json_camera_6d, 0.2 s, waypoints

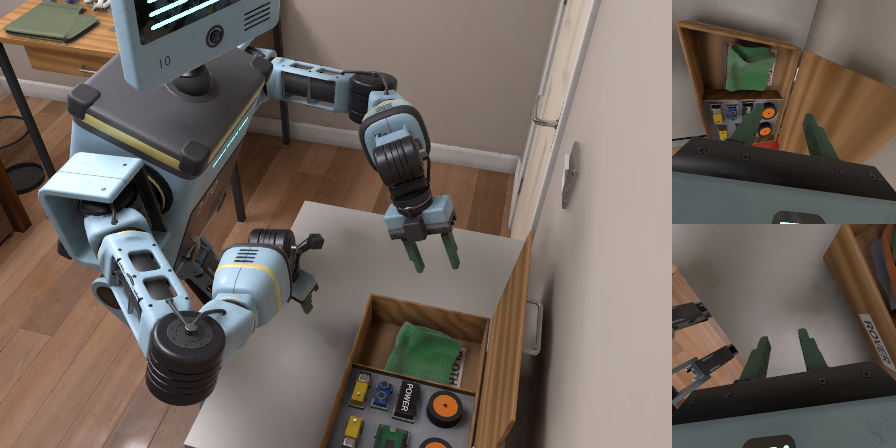R -78 158 1262, 17 55 82, 81 40 -44, 40. L 179 69 1107, 37 83 42, 86 -14 -48, 56. Base. Camera 1096, -2 -73 -69
{"right": {"position": [-0.078, 0.158, 1.262], "rotation": [0.566, -0.731, 0.380, 0.807, 0.398, -0.436], "gripper": 0.040}, "left": {"position": [0.179, 0.069, 1.107], "rotation": [0.345, -0.543, 0.766, 0.864, -0.135, -0.485], "gripper": 0.056}, "base": [0.000, 0.000, 0.000]}

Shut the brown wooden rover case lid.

{"right": {"position": [-0.077, 0.158, 1.262], "rotation": [0.567, -0.731, 0.380, 0.807, 0.398, -0.436], "gripper": 0.040}, "left": {"position": [0.209, 0.056, 1.086], "rotation": [0.373, -0.521, 0.767, 0.819, -0.204, -0.537], "gripper": 0.056}, "base": [0.000, 0.000, 0.000]}
